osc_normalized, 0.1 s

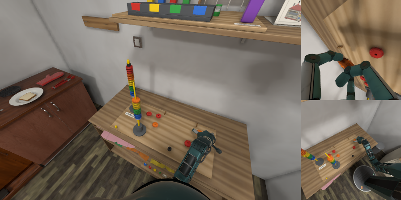R 579 -132 117, 60 9 -80, -51 81 -29, 48, tips 0 -30 141, -19 -11 99, -39 23 153. Base. Head 23 45. Camera 105 32 831, 65 28 -70, 40 -92 0

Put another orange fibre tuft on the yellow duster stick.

[-0.021, 0.110, 0.096, -0.010, 0.001, 0.087, 0.56, 0.000, 0.000, 0.000, 0.000, 0.000, 0.000, 0.000, 0.000, 0.000, 0.000, 0.000, 0.000, 0.000, 0.000]
